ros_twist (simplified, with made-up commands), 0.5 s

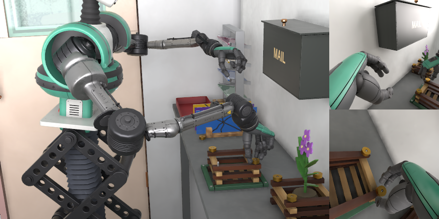R 562 -166 92, -1 1 -100, 66 75 0, 30, tips 15 24 124, 24 70 125, 6 69 125, -10 40 66, -22 39 59. L 519 170 291, 11 -70 -71, -85 30 -43, 32, tips 15 -23 124, 24 -71 125, 6 -70 125, -10 -40 66, -21 -39 59. Base. Camera 402 -1432 641, -8 95 -29, 100 8 -4

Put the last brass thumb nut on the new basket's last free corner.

right_twist: {linear: {x: -0.080, y: 0.164, z: 0.032}, angular: {x: 0.08, y: -0.07, z: -0.10}}
right_gripper: {position: 0.031}
right_thumb: {thumb_x: 0.000, thumb_y: 0.000, thumb_z: 0.000}
right_index: {index_x: 0.000, index_y: 0.000, index_z: 0.000}
right_middle: {middle_x: 0.000, middle_y: 0.000, middle_z: 0.000}
right_ring: {ring_x: 0.000, ring_y: 0.000, ring_z: 0.000}
right_little: {little_x: 0.000, little_y: 0.000, little_z: 0.000}
left_twist: {linear: {x: 0.000, y: 0.000, z: 0.000}, angular: {x: 0.00, y: 0.00, z: 0.00}}
left_gripper: {position: 0.032}
left_thumb: {thumb_x: 0.000, thumb_y: 0.000, thumb_z: 0.000}
left_index: {index_x: 0.000, index_y: 0.000, index_z: 0.000}
left_middle: {middle_x: 0.000, middle_y: 0.000, middle_z: 0.000}
left_ring: {ring_x: 0.000, ring_y: 0.000, ring_z: 0.000}
left_little: {little_x: 0.000, little_y: 0.000, little_z: 0.000}
cmd_vel: {linear: {x: 0.000, y: 0.000}, angular: {z: 0.000}}
